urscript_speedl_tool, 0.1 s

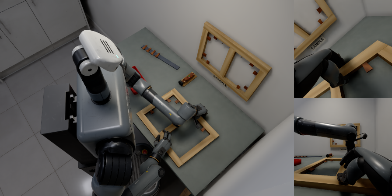R 28 1183 428, 2 57 82, 78 -52 34, 26, tips 17 25 123, 25 67 124, 6 68 124, -13 40 67. L 248 1203 538, -1 100 0, -81 0 -59, 34, tips 16 -24 123, 26 -75 125, 6 -75 125, -14 -42 57. Base. Camera 1226, -4 87 49, 100 5 0

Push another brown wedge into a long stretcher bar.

speedl(in_tool([0.000, 0.000, 0.000, 0.00, 0.00, 0.00]), a=5) # right
rq_move(173) # right
set_thumb([0.000, 0.000, 0.000]) # right
set_index([0.000, 0.000, 0.000]) # right
set_middle([0.000, 0.000, 0.000]) # right
set_ring([0.000, 0.000, 0.000]) # right
speedl(in_tool([0.000, 0.000, 0.000, 0.00, 0.00, 0.00]), a=5) # left
rq_move(156) # left
set_thumb([0.000, 0.027, 0.000]) # left
set_index([0.001, -0.022, -0.004]) # left
set_middle([0.000, -0.022, -0.004]) # left
set_ring([0.000, 0.005, 0.010]) # left
set_base([0.000, 0.000, 0.00])
